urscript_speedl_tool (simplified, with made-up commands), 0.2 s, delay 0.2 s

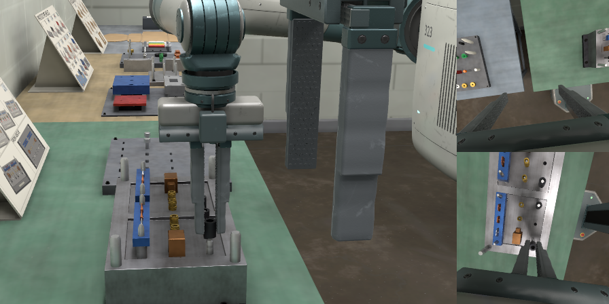R -19 346 807, 0 100 0, 99 0 11, 16. L 70 158 444, 0 100 0, -12 0 99, 128. Base. Camera 435, 0 29 96, 100 -1 0

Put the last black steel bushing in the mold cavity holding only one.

right: speedl(in_tool([0.000, 0.000, 0.050, 0.00, 0.00, 0.00]), a=5)
right: rq_move(255)
left: speedl(in_tool([0.000, 0.000, 0.000, 0.00, 0.00, 0.00]), a=5)
left: rq_move(0)
set_base([0.000, 0.000, 0.00])
